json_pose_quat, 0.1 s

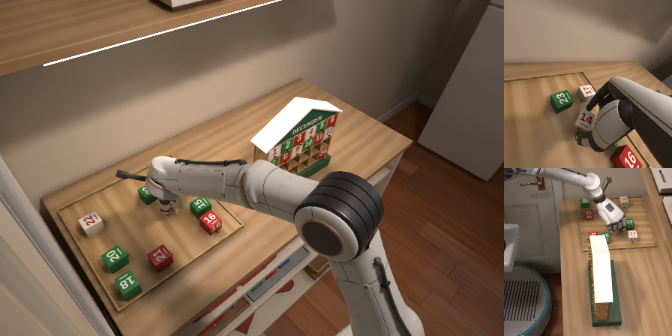R 741 127 50, 13 13 -98, 70 -71 0, 36, tips 21 27 177, 21 107 178, 9 63 95, -14 58 86, -31 58 76. Base. Camera 89 345 852, 55 -44 -71, -58 -81 6
{"arm": {"position": [0.741, 0.127, 0.050], "rotation": [0.035, -0.921, -0.378, -0.085], "gripper": 0.036, "thumb": [0.021, 0.027, 0.177], "index": [0.021, 0.107, 0.178], "middle": [0.009, 0.063, 0.095], "ring": [-0.014, 0.058, 0.086], "little": [-0.031, 0.058, 0.076]}, "base": [0.000, 0.000, 0.000]}

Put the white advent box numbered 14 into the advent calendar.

{"arm": {"position": [0.741, 0.127, 0.052], "thumb": [0.021, 0.026, 0.177], "index": [0.021, 0.106, 0.178], "middle": [0.009, 0.063, 0.104], "ring": [-0.014, 0.058, 0.088], "little": [-0.030, 0.055, 0.081]}}
